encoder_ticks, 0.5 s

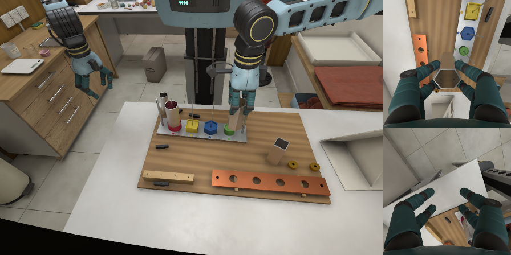R joints 74 90 -87 132 82 -81 -113, 336 -328 194, -1 0 -100, -91 41 1, 45, tips 19 -31 131, 19 31 131, -19 30 131, -19 -30 131. L joints 93 48 -97 118 -91 85 -104, 407 149 231, 0 0 -100, -99 -10 -1, 24, tips 19 20 131, 19 -20 131, -19 -20 131, -19 21 131. Torso joints 785. Base. Camera 816 97 608, -63 -14 -76, -16 99 -4
2895,3074,1061,3554,2978,1122,760,45,19,-31,131,19,31,131,-19,30,131,-19,-30,131,3108,2600,941,3396,1013,3012,861,24,19,20,131,19,-20,131,-19,-20,131,-19,21,131,785,0,0,2048

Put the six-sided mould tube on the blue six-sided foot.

2897,3074,1063,3555,2981,1119,760,45,19,-31,131,19,30,131,-19,31,131,-19,-31,131,3182,2479,989,3481,1115,3052,1008,9,19,13,128,19,-7,127,-19,-7,127,-19,8,127,783,0,0,2048
